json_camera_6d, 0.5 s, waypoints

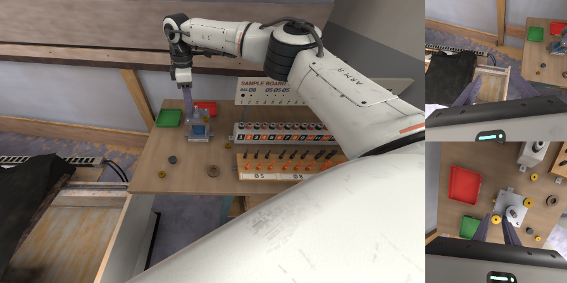R -96 -142 585, 0 64 77, 12 76 -64, 34. L -447 10 206, -14 19 97, 96 -23 18, 85. Base. Head -26 50. Camera 489, 0 -64 -77
{"right": {"position": [-0.096, -0.142, 0.585], "rotation": [0.992, -0.093, 0.081, 0.123, 0.760, -0.638], "gripper": 0.034}, "left": {"position": [-0.447, 0.010, 0.206], "rotation": [-0.253, -0.956, 0.147, 0.957, -0.226, 0.180], "gripper": 0.085}, "base": [0.000, 0.000, 0.000], "head": [-0.462, 0.874]}

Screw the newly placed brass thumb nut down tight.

{"right": {"position": [-0.096, -0.142, 0.585], "rotation": [0.336, -0.722, 0.604, 0.942, 0.260, -0.213], "gripper": 0.034}, "left": {"position": [-0.448, 0.011, 0.206], "rotation": [-0.249, -0.958, 0.143, 0.958, -0.222, 0.184], "gripper": 0.085}, "base": [0.000, 0.000, 0.000], "head": [-0.462, 0.873]}
